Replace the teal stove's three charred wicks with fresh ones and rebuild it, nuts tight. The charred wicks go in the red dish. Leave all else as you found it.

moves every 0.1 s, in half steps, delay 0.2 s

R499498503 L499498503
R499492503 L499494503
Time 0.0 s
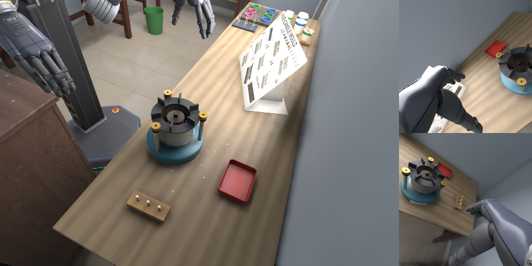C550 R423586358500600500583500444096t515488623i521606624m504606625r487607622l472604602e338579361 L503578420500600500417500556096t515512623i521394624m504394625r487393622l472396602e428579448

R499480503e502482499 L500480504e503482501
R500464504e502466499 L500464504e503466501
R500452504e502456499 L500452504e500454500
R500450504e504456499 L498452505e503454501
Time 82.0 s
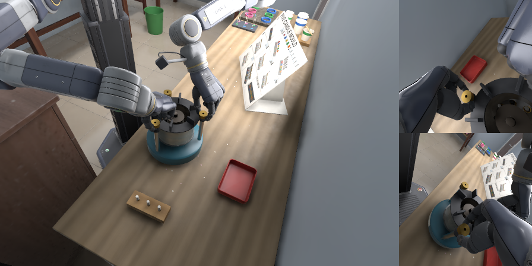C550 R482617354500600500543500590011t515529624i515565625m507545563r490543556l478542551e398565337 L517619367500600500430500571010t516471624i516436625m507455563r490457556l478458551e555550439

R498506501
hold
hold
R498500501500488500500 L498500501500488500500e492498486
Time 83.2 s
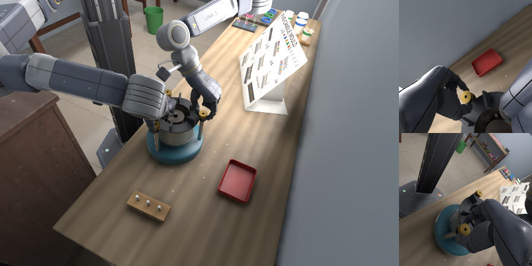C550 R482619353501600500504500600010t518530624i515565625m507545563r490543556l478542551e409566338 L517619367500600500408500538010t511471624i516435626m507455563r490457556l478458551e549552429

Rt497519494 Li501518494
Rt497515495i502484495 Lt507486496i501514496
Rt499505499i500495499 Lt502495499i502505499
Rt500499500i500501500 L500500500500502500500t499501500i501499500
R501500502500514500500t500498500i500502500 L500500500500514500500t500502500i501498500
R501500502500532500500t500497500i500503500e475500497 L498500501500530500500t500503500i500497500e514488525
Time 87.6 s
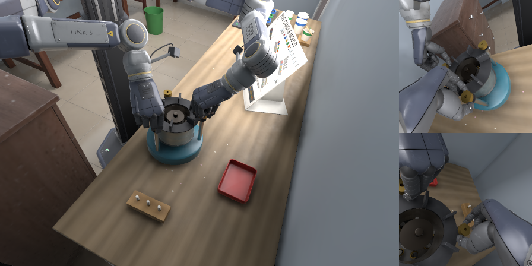C550 R482619353500600500545500411011t516528624i515565625m507543568r491540560l479540555e404552337 L517619367500600500599500512010t514471624i516436625m506456568r490460560l479461555e556570442

R496498501499420498500t497511497i502488496 L500498500498420501500
R496498500499426498500t496512497i502485496m500501498r500501499l500501499 L501498502498426501500t511480494m500499497e512468547
R495500498500432500500t495514496i503483495r500501499l500501499 L501498502500432500500t513480494r499499499l500499499
R495498498500436500500t493515495i503481494m500501499 L498498505502436499500
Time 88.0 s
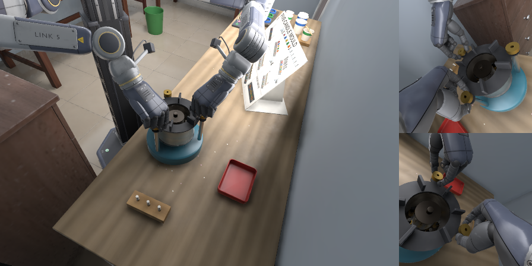C550 R483619354500600500587500450009t519530624i515565625m507543564r490541557l479540552e388550338 L517619367500600500577500564009t508470623i517436625m506456565r490460558l479460552e560567456

R495498493500438500500t493517494i504480493r500501499l500501499 L496498506502436499500
R494498491500438500500t492516494r500501499 L490498506500436500500t512482494i502518494r500498499l500499499e500472500
R494498491500436500500t491516494 L489500504500436500500
R495498493500434500500t492517494i501485494 L487500501502434499500
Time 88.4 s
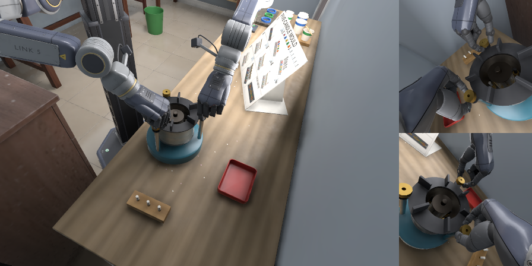C550 R483619355500600500600500497007t522532624i515563625m507545563r490542556l478542551e381550340 L518619367500600500537500593006t510468623i516439624m506455563r490459557l478459551e561557461

R499500498502432499500t500513496i500494498 L490500497502432499500t501491497i501506498
R501500497502426499500t500510497i500497500 L491498495500428500500t500508503i498487504m500501508r500502507l501502506e490502446
R502498499502422499500t498491503i498513505m500499511r500498510l501497509e559534492 L492498497499422498500t502510504i498487504e483502429
R502498499502438499500i498513504 L492498497499438498500t505510503
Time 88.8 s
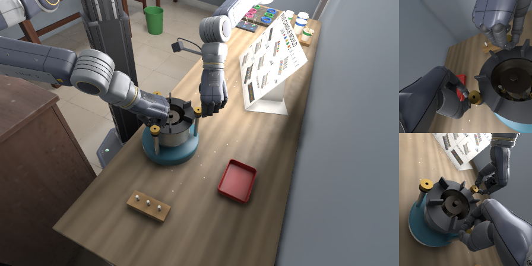C550 R482619354500600499589500545000t517538622i518549621m507545563r490543556l478542551e383562339 L518619368500600501488499599000t513461621i517450621m506455563r490457556l478458551e561555457

R501500497500470500500t494489502 L490498497499472498500t509507502m500500502r500500502
Rt491492501 Lt511506502m500500502r500500502l500500502
Rt490494500 Lt513505502m500500502r500500502
R498498501500500500500t489495500 L497498499500500500500t514504502m500500502r500500502l500500502
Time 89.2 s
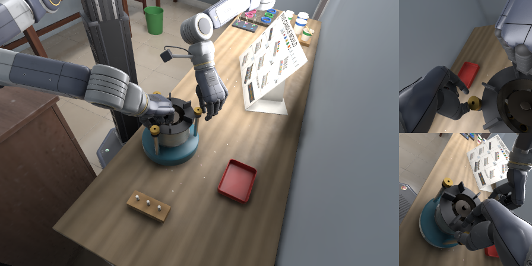C550 R482619354501600500563500577006t522532624i516562625m507544573r490540565l479539559e391567338 L518619368500600500449500586007t507469624i516438625m507456570r490459563l479460556e558555447

R497500499t488496500 Lt514503501m500500502
Rt487498500 L495500498t513501500r500501501l500501501
Rt487498500 Lt512500500
Rt487500499 Lt512499500
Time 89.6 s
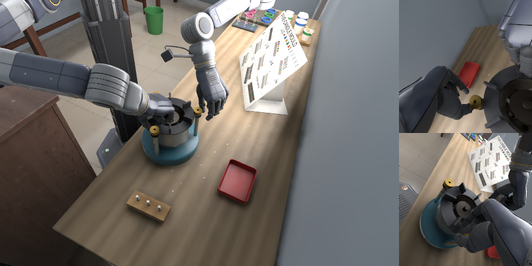C550 R482619354501600500563500578009t520529624i516563625m507544574r490541566l479539560e391567338 L519618368500600499449500586011t512473625i515437625m507456573r490459565l478460559e558555448

Rt488501499 Lt511498500l501500500
Rt488502499
Lt510496499
Rt490504498 Lt509495499
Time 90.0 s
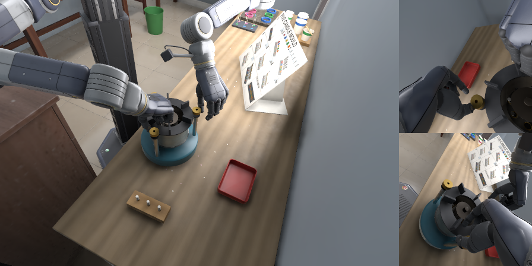C550 R482619354501600500563500577011t516527625i516563625m507544574r490541566l479539560e391567338 L518618368500600500449500586011t515473625i515437625m507456574r490460566l478461559e558555448

R502498499500500500500t490498498i500506500 L495500498500502500500t509502499i500494500
R502498499500504500500t490494497i500509500 L496500500500506500500t509506499i500491500
R500498500500510500500t490493498i499508500 L496500500500508500500t508508499
R498498501500512500500t490493498 L494500502500510500500
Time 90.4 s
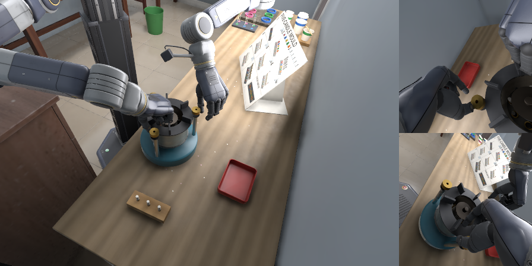C550 R482619354501600500563500577012t515527625i516564625m507544574r490541566l479539560e391567338 L519618368500600499449500586011t516472625i516436625m507456574r490460566l479461559e559555448

R496498501500510500500t493494499 L495498504501512497500t505503500
R496498501500510500500t494494499 L497498503502512499500t504503500
R495500504501512502500t497497500 L496496501500512500500t503502500
R495500504501510502500t500499500 L497496503500510500500t503501500
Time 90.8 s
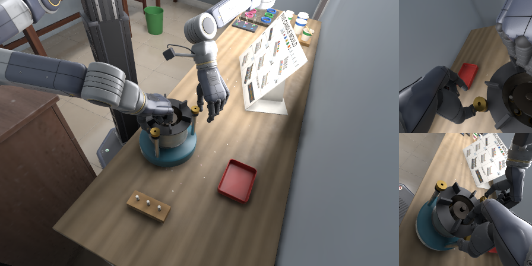C550 R482619354502600499569500572022t510521623i515572625m507544574r490541566l479539560e389567338 L519619369500600500456501590022t518479624i516429625m507456574r490460566l479461559e559555451

R495500504500510500500t504502501 L498498505500510500500t502501500
R495500504500510500500t507504501e494490500 L500498504500512500500t501500501
R495494504500510500500t506504501e494490500 L500496506502510499500t499500501
R497482503t504502501e497490499 L501486504e502484506
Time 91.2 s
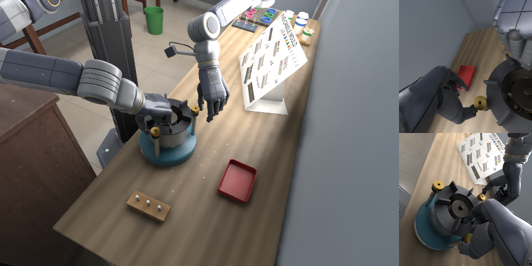C550 R481619354501600499575500566025t508518623i515572625m507544574r490541566l479539560e386566338 L519619369500600499464501593022t520480624i516428625m507456574r490460566l479461559e560556454

R498470501500506500500e502486499 L501476502499502498500t496499500
R500464500502514499500e494478500 L500468500499506498500t496498500
R501466497502522499500 L497470503500512500500
R502478488500530500500 L493476503500522500500
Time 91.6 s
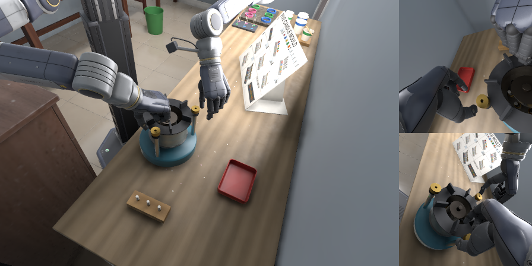C550 R481615354501600499579500562021t514521624i515572625m507544574r490541566l479539560e385563338 L519616369500600499468501595022t518480625i516428625m507456574r490460566l479461559e560553456

R505490481501534502500 L487484505500530500500
R508498476501534502500 L483492507500532500500
R506502476500528500500 L481498507500532500500
R502502488500516500500e498488501 L481502505500532500500
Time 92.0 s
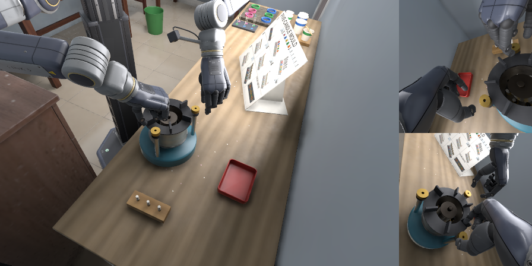C550 R482610352500600500590500544021t515521625i515572625m507544574r490541566l479539560e382558339 L517611370500600500483500599021t515478625i516428625m507456574r490460566l479461559e561550459

L481502505500532500500
R499498503 L480502508501532502500
L481502507500526500500
L489500504500514500500e500498500
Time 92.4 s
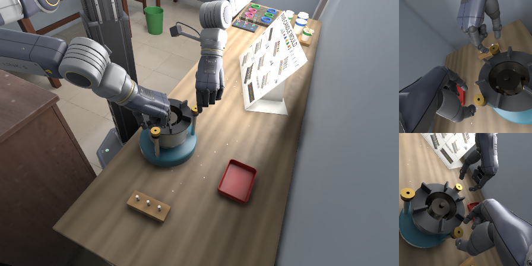C550 R483611348500600500595500531021t515521625i515572625m507544574r490541566l479539560e381556339 L514611371501600500508500600021t515478625i516428625m507456574r490460566l479461559e561552461

hold
hold
hold
R500510500t500501500i500499500 L497510503t500499500i500501500
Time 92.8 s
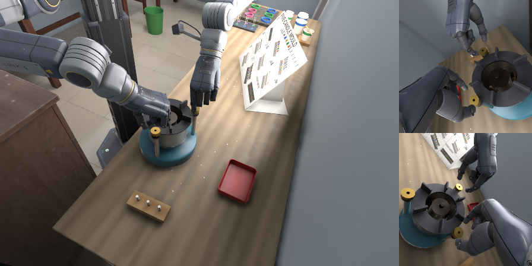C550 R483611348500600500595500531021t515521625i515572625m507544574r490541566l479539560e382556339 L511611371500600500520500598021t515478625i516428625m507456574r490460566l479461559e561552462

R501520497 L493520505
R501526497 L493524505
R499524498 L495524504
R499520498e504506499 L497522503
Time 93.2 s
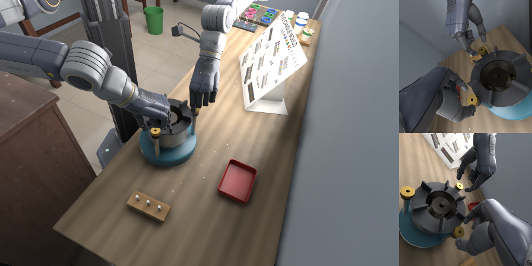C550 R483613348500600500595500531020t515522625i515571625m507544574r490541566l479539560e382557339 L511613372500600500520500598020t515478625i516429625m507456574r490460566l479461559e561554461

R498516501 L499516503
R499508503 L499508503
R499502503
Li499499500
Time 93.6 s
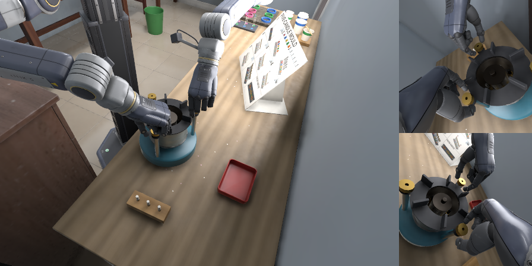C550 R483618347500600500595500531020t515522625i515571625m507544574r490541566l479539560e382559339 L510618372500600500520500598019t515477625i516429625m507456574r490460566l479461559e561556461

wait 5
R498498501
hold
Li500498500
hold
Rt500505500i500495500 Lt500494500i500504500
hold
Rt500505500i500495500 Lt500494500i500505500
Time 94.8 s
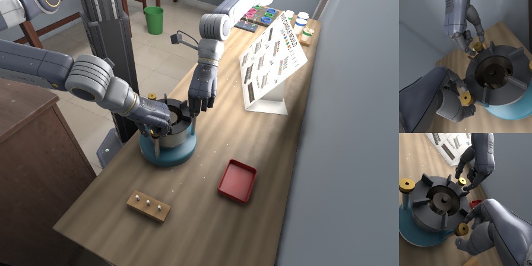C550 R483618347500600500595500531020t515522625i515571625m507544574r490541566l479539560e382560339 L510618372500600500520500598019t515477625i515430625m507456574r490460566l479461559e561557461

Lt500499499i500505500
Rt501504499i501495499l500500499 Lt500495498i500502499
Rt501511497i502488497m500500497r500500497l500500498 Lt500489497i501507498m500500498r500499498l500500499
Rt502517494i503482494l501500497 Lt501482495i502513495m500500497r500500497l500500497
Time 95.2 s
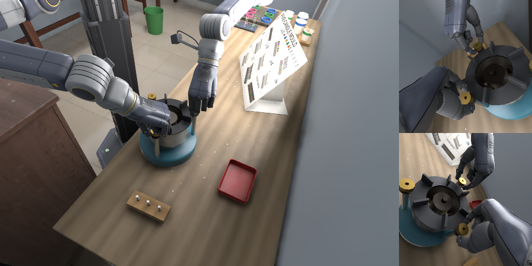C550 R483618347500600500595500531013t515527625i515567626m507544574r490541566l479539560e382560339 L510618372500600500520500598013t515474625i515435625m507456574r490460566l479461559e561557461

Rm500500497r500500497 Lt502480494i503515495m500500497r500500497
R497498503500494500500t501518495i502481494m500500497r500500497l501501497 L498498501500494500500m500500497r500500497l501499497
R497498503500484500500i502482494m500500497r500500497 L498498501500484500500m500500497r500500497
R499498503500478500500m500500497r500500497l500500498 L497498499500478500500m500500497r500500497l501499498
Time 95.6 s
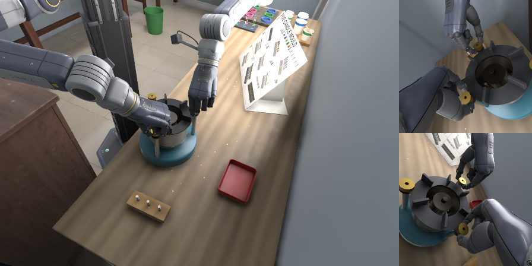C550 R483618347500600500595500531010t515529624i516565625m507544571r490541563l479539557e382560339 L510619372500600500520500598011t515472624i516436624m507456571r490460563l479461557e561557461

R498498501500474500500t502517495m500500497r500500497l500500498 L497498499500476500500m500500497r500500497l500500498
R499498503500474500500 L497498499499474498500e496498480
R497498503500474500500t500517494m500500497r500501498l500501498e518508497 L498498501499474498500m500500497r500499497l500500498
R497498503500474500500 L498498501500474500500
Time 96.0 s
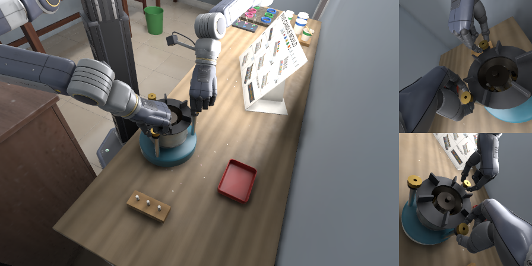C550 R483618347500600500589500545010t517530624i515565625m507544567r490540559l479540554e384563339 L510619372500600500506500600011t515472624i517436624m507456567r490460560l479460554e561557460

R497500503500474500500t497517495m500501498r499501498 L498498501500474500500
R497498503500480500500m500501498r499501499l500501499 L498498501500480500500t504481495m500499498r499499499l500499499
hold
hold
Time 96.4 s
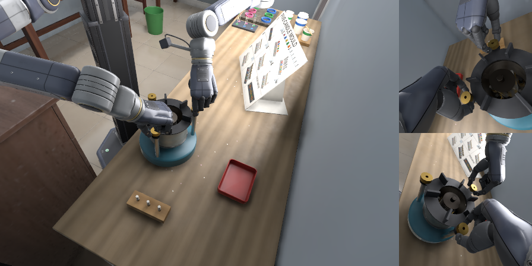C550 R483618347500600500579500561010t519530624i515565625m507544564r490541557l479541552e388565338 L510619372500600500486500599010t515472624i517436625m507456564r490459557l479460552e560557456

Rt495517494i503481494r500501499 Lr500498499l500499499
hold
R497500503500492500500 L496498501500494500500
R495500504500480500500 L496498501500482500500
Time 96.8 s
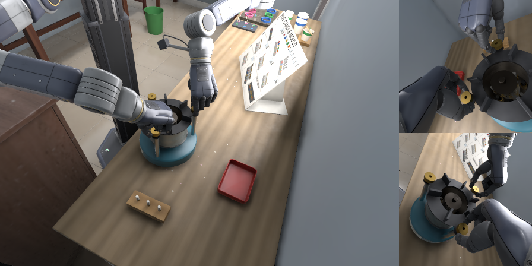C550 R483618347500600500577500564010t518530624i515565625m507545562r490542556l478541551e389566338 L511619372500600500482500598011t516472624i517436625m507455563r490458556l478458551e560557455

R495498504500472500500 L496498501500472500500
R496498506500468500500e531500496 L496498501499470498500e493500466
R494500507500476500500 L496498501499478498500
R494500507501488502500 L496498501500488500500
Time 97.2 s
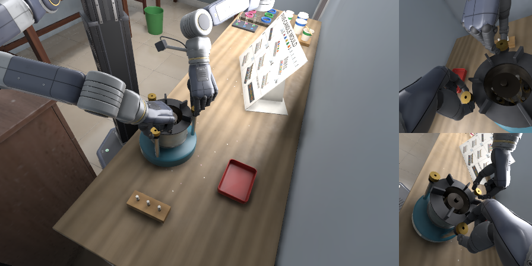C550 R484618347501600500568499573009t515531624i515565625m507545562r490543556l478542551e392567338 L511619372500600501470499595011t516472624i517436625m507455563r490457556l478458551e560558452

hold
hold
R496498501500500500500
R498498501
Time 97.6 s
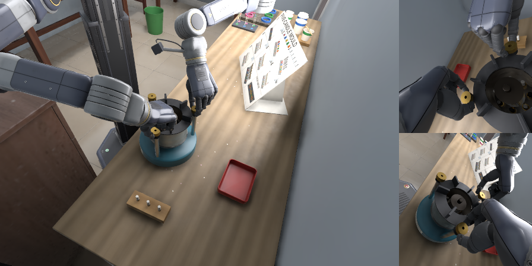C550 R484618347501600500560499580010t516530624i515566625m507545562r490543556l478542551e395566337 L511619372500600500460500592011t516472624i517436625m507455563r490457556l478458551e559558449

hold
hold
R495500504498498501500t498514496i503483495
R493500505t499506498i501493498
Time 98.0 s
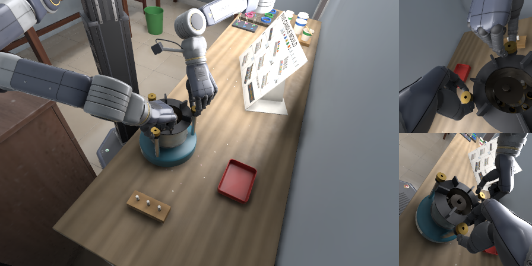C550 R484618347501600501561499580010t516530624i515566625m507545562r490543556l478542551e395567337 L510619372500600500460500592011t516471624i517436625m507455563r490457556l478458551e559558449

Rt500499500i500501500
Rt501498500i500502500
R497500503500510500500t501497500i500503500
R495500504500522500500t500497500i500503500
